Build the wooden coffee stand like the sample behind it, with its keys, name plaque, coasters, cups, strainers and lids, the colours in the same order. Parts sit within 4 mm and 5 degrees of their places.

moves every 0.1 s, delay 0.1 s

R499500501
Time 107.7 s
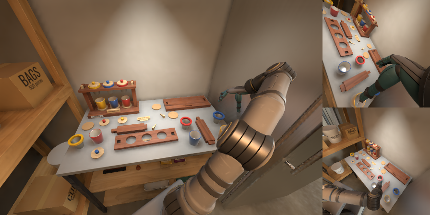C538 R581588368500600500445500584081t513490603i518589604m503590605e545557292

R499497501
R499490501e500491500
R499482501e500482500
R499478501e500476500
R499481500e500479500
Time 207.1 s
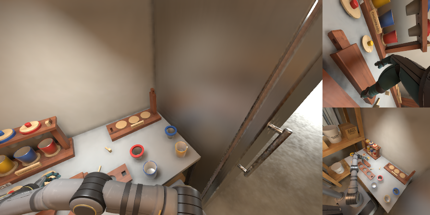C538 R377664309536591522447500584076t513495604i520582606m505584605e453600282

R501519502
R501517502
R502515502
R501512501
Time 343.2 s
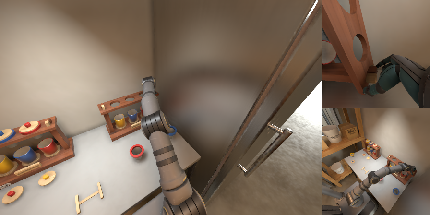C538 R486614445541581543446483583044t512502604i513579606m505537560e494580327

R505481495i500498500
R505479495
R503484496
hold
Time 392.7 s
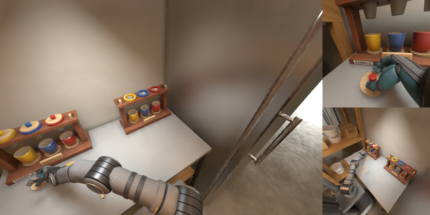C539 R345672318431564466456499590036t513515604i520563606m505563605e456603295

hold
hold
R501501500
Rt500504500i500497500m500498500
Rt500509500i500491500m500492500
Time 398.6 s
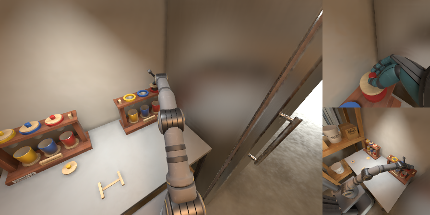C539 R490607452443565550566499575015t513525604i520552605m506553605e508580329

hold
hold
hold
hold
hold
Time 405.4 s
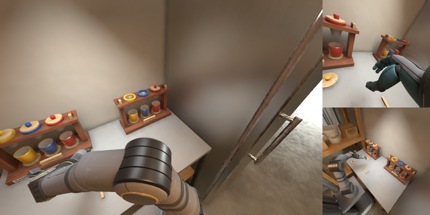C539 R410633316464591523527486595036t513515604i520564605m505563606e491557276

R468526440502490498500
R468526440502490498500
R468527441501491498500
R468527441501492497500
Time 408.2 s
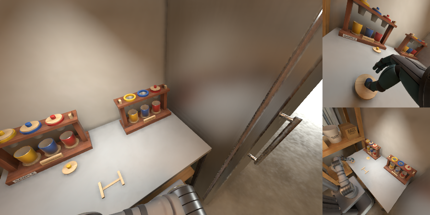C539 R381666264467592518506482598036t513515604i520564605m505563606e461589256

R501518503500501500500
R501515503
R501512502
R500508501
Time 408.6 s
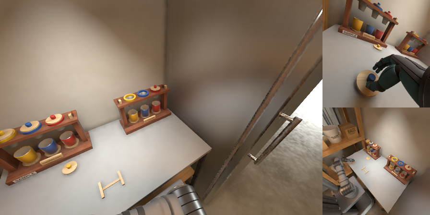C539 R382671265467592519507482598036t513515604i520564605m505563606e460592256

R500505501
hold
hold
Rt500502500i500498500m500496499
Rt500507500i500492500m500491499
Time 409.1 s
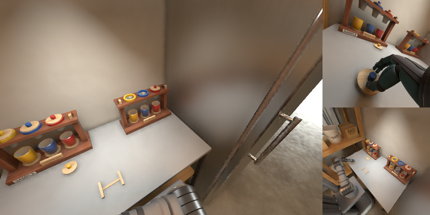C539 R381672265467592519507483598034t513516604i520563605m505563606e459593256

Rt499511500i500489500m500487499
Ri500489500m500490500
Rt499508500i500495500m500496500
Rt499498500i500500499m500501500
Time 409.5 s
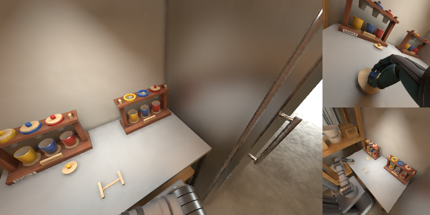C539 R381672265467592519507483598017t514524604i520555605m505553605e459593256

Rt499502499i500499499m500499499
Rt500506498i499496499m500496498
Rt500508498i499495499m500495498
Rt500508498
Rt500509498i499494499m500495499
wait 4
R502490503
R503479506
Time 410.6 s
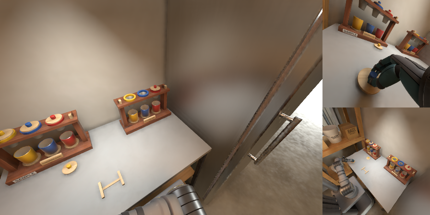C539 R381672265467592519507482598015t514525604i520553606m505552605e460593256

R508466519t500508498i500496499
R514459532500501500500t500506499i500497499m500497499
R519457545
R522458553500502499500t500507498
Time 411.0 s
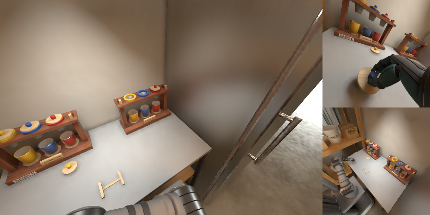C539 R385661273467592519507482598016t514524605i520553605m505552605e465581260

R523461556500503499500t500509497i499497499m500496498
R523463558t501510497i499496499
R523464559500503500500
R523464560m499495498
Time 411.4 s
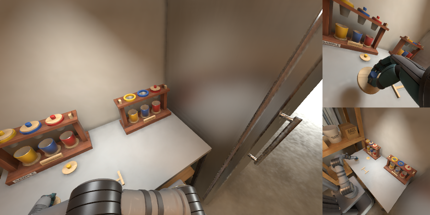C539 R392648291468593519509483598015t514525604i520553605m506552605e473569268

R524465560500503500500
R524466559
R525467560500503500500
R525468560t500506499i500497499m500497499
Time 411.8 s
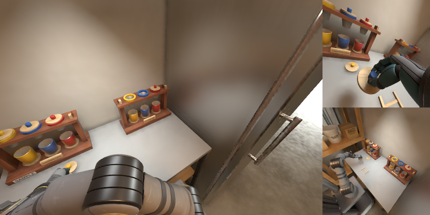C539 R400637310468593520512483598015t514525604i520553605m505552605e483561275

R525469561500503500500
R525469560
R526470561501503500500
R526471561
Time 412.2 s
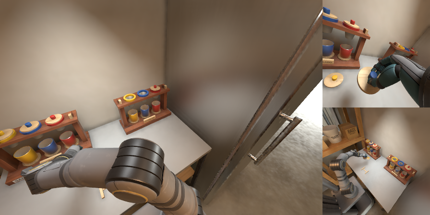C539 R408627329469593521514483597016t514524605i520553605m505552605e491557279

R527472562501502500500
R527472562500502500500
R528473562500502500500
R529474562500502500500
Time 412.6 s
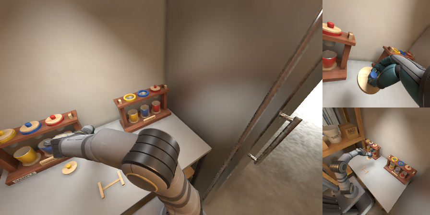C539 R416618349469593522517483597016t514524605i520553605m505552605e497555282

R530476561501502500500
R530477562501502500500
R531479562
R532480563500502500500
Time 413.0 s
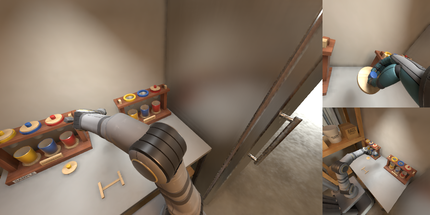C539 R426611369470593523519482597016t514524605i520553605m505552605e498555286

R532481562
R533483562500502500500
R534485562
R535487562501501500500
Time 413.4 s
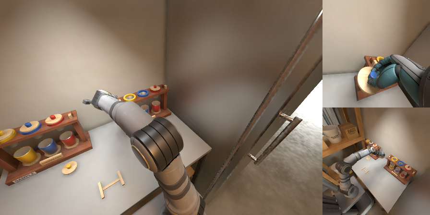C539 R436605388470593523520483596016t514524605i520553605m505552605e497557292

R535488562
R536490561
R537492561
R538495561
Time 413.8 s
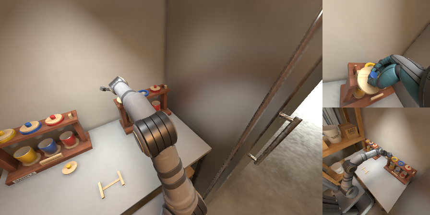C539 R447602408470593523521482596016t514524605i520553605m505552605e496561303

R539497561
R539500560t500508498i499497499
R539504558t500507498
R537508554t500508498
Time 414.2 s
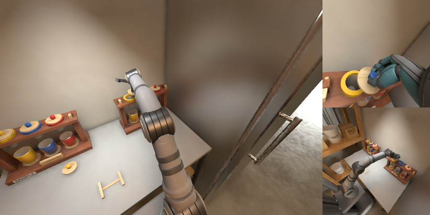C539 R460602428470593523521483596015t514525604i520553605m505552605e498570318

R531513543t500509497i499496499m500496498
R522517530t500507498m501497499
R513513516t500506498i500497499
R505507507
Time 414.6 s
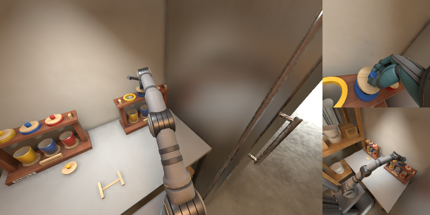C539 R468607439470593523520483596015t514525604i520553605m505552605e500580327

hold
R500500501
hold
hold
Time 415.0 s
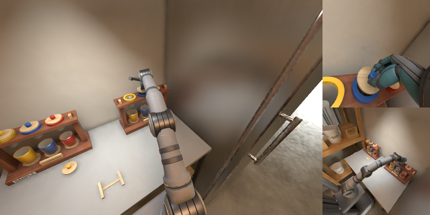C539 R468607440470592524521482596016t514524604i520553605m506552605e501580328

hold
hold
hold
R500500499
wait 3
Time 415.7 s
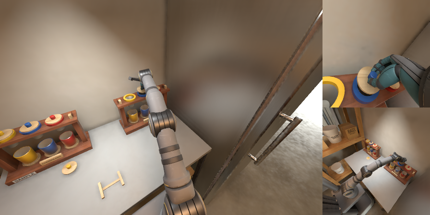C539 R468607440470592524521482596016t514524604i520553605m506552605e501580328

R501504499497500499500
R501508499494500498500
R501511499492500498500
R501511499491500498500
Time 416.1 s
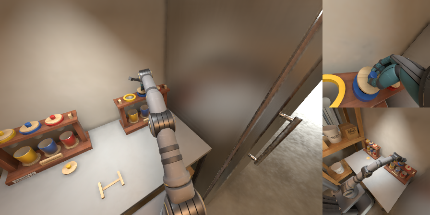C539 R468609439471594519520487597016t514524604i520553605m506552605e500583330

R501510499493500498500
R501508499
R501506500
R501504500499500500500
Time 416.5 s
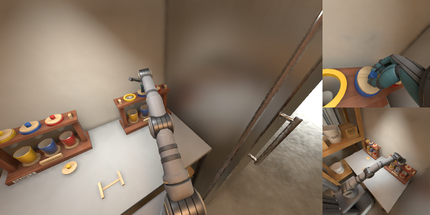C539 R469612439473595513520492598016t514525604i520553605m506552605e500589333

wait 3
R500500500t501506498
hold
Rt501503499i500499500m500498499
Rt499500500i500501500m500500501
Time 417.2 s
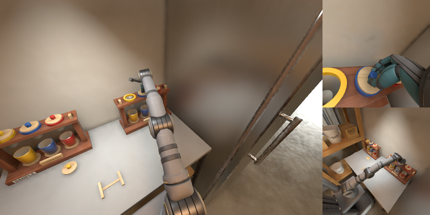C539 R469613439473595513520493598016t514524604i520553605m506552605e500589333

Rt500499500m500501500
Rt500498500i500502500m500502500
Rt500498500i500502500m500503500
Rt500497500i500503500m500504500
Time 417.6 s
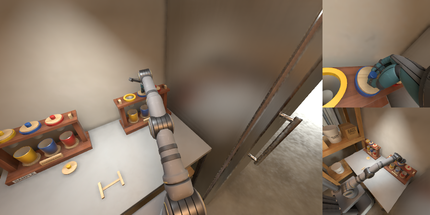C539 R469613439473595513520493598020t514522604i520555605m506554605e500589333

Rt499493500i500508500m500512500
Rm500513499
Rm500507500
Rt499496500
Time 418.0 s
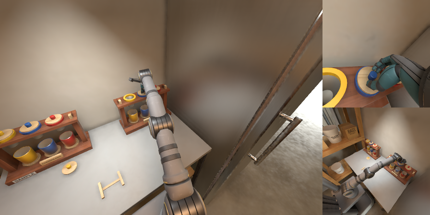C539 R469613439473595513520493598035t513517604i520563605m506565605e500589333

hold
Rt499497501
R503496498
R507489496
R509480489
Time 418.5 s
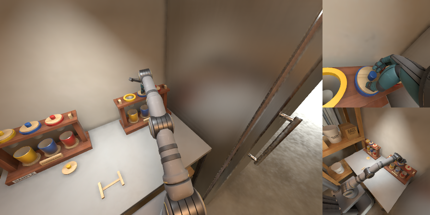C539 R469612438473595513520493598038t512514605i520563605m506564605e500588333

R506472481t500501500
R495470470
R479475459
R466483452
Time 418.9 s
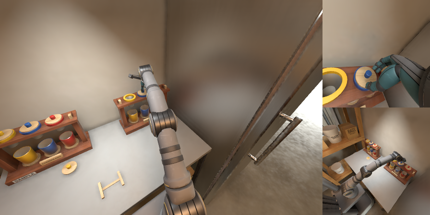C539 R469603430473595513520493598037t512514605i520563605m506564605e501575324

R457492448
R453500447500499499500
R451506448500498498500
R451511448501497497500
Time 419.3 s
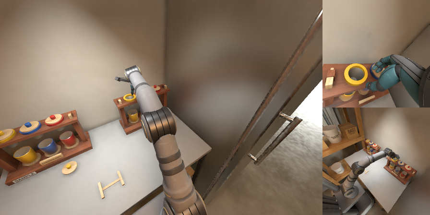C539 R454602414473596513519492598037t513514605i520563605m506564605e497564310

R451515449501496496500
R452518449502495495500
R452521450502494495500
R452523451502494494500
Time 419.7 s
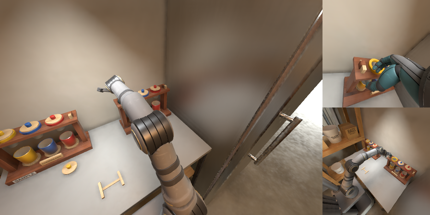C539 R438608397478596514514489598037t513514605i520563605m506564605e493561301

R453525451502493493500
R453527452503493493500
R454528452503493493500
R454530453503493493500e480507490
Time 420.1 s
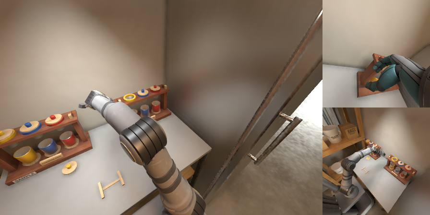C539 R423616381484597516506485599037t513514605i520563605m506564605e488561295

R455532454503493493500
R455534455503493493500
R455535455503493494500
R455536456502494495500
